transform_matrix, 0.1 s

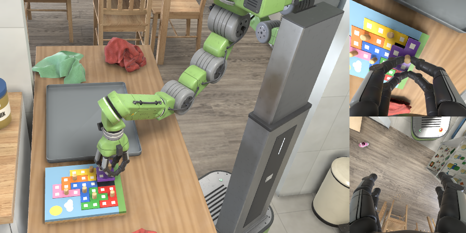R 443 -288 116, 0 0 -100, 0 100 0, 126, tips 18 -74 147, 18 74 147, -18 74 147, -18 -74 147. L 15 718 78, -1 0 -100, -13 -99 0, 8, tips 18 11 146, 18 -13 146, -18 -4 146, -18 6 145. Base. Camera -717 1244 1051, 53 -57 -63, -65 -75 12
right matrix: -1.000 0.000 -0.001 0.443 0.000 1.000 0.000 -0.288 0.001 0.000 -1.000 0.116; gripper: 0.126; thumb: 0.018 -0.074 0.147; index: 0.018 0.074 0.147; middle: -0.018 0.074 0.147; ring: -0.018 -0.074 0.147
left matrix: 0.991 -0.133 -0.009 0.015 -0.133 -0.991 0.003 0.718 -0.009 -0.002 -1.000 0.078; gripper: 0.008; thumb: 0.018 0.011 0.146; index: 0.018 -0.013 0.146; middle: -0.018 -0.004 0.146; ring: -0.018 0.006 0.145
base: 0.000 0.000 0.000

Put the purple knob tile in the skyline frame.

right matrix: -1.000 0.000 -0.001 0.443 0.000 1.000 0.000 -0.288 0.001 0.000 -1.000 0.117
left matrix: 0.992 -0.129 -0.006 0.015 -0.129 -0.992 0.003 0.717 -0.006 -0.002 -1.000 0.068; gripper: 0.000; thumb: 0.018 -0.005 0.138; index: 0.018 0.012 0.134; middle: -0.018 0.019 0.132; ring: -0.018 -0.017 0.132
